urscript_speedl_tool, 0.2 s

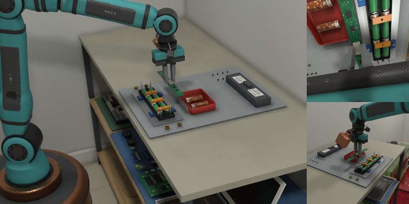R 5 804 1718, 0 100 1, -95 0 -32, 15. Camera 898, -3 46 89, 100 7 0

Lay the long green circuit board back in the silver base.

speedl(in_tool([0.055, 0.159, 0.009, 0.00, 0.00, 0.00]), a=5)
rq_move(233)
